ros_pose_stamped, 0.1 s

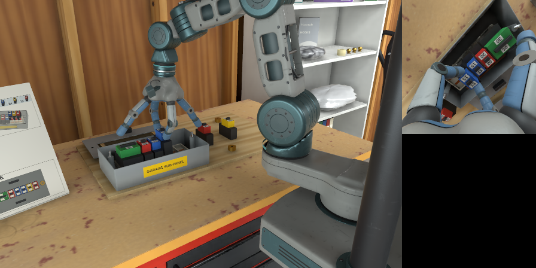R 539 189 111, 1 10 -100, 100 -9 0, 34, tips 0 -26 156, 120 0 141, 0 27 157, -117 0 144. Base. Camera -246 622 476, 75 -54 -39, -59 -81 -1
pose: {position: {x: 0.5394, y: 0.1891, z: 0.1114}, orientation: {x: -0.738, y: -0.673, z: -0.038, w: 0.032}}
gripper: {position: 0.0341}
thumb: {thumb_x: 0.0000, thumb_y: -0.0258, thumb_z: 0.1564}
index: {index_x: 0.1199, index_y: 0.0000, index_z: 0.1410}
middle: {middle_x: 0.0000, middle_y: 0.0273, middle_z: 0.1570}
ring: {ring_x: -0.1173, ring_y: 0.0000, ring_z: 0.1436}
base: {forward: 0.0000, left: 0.0000, turn_left: 0.000}

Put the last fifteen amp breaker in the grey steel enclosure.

pose: {position: {x: 0.5375, y: 0.1894, z: 0.1056}, orientation: {x: -0.735, y: -0.677, z: -0.037, w: 0.032}}
gripper: {position: 0.0191}
thumb: {thumb_x: 0.0000, thumb_y: -0.0137, thumb_z: 0.1512}
index: {index_x: 0.1200, index_y: 0.0000, index_z: 0.1409}
middle: {middle_x: 0.0000, middle_y: 0.0046, middle_z: 0.1463}
ring: {ring_x: -0.1176, ring_y: 0.0000, ring_z: 0.1434}
